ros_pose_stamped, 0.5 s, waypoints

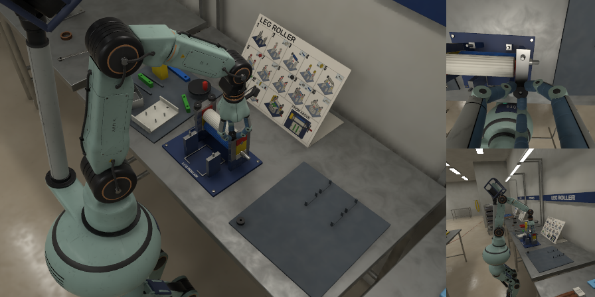R 354 -60 1040, 0 0 -100, -46 -89 0, 18, tips 0 -16 146, 15 7 146, -14 11 146. Base. Camera -294 -781 2076, 43 50 -75, 76 -65 0
pose: {position: {x: 0.3537, y: -0.0600, z: 1.0398}, orientation: {x: 0.972, y: -0.234, z: 0.000, w: 0.001}}
gripper: {position: 0.0179}
thumb: {thumb_x: 0.0000, thumb_y: -0.0163, thumb_z: 0.1458}
index: {index_x: 0.0148, index_y: 0.0070, index_z: 0.1456}
middle: {middle_x: -0.0144, middle_y: 0.0111, middle_z: 0.1459}
base: {forward: 0.0000, left: 0.0000, turn_left: 0.000}

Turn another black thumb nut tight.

pose: {position: {x: 0.3530, y: -0.0592, z: 1.0402}, orientation: {x: 0.971, y: -0.238, z: 0.000, w: 0.001}}
gripper: {position: 0.0273}
thumb: {thumb_x: 0.0000, thumb_y: -0.0222, thumb_z: 0.1464}
index: {index_x: 0.0200, index_y: 0.0095, index_z: 0.1461}
middle: {middle_x: -0.0185, middle_y: 0.0135, middle_z: 0.1463}
base: {forward: 0.0002, left: -0.0003, turn_left: 0.000}
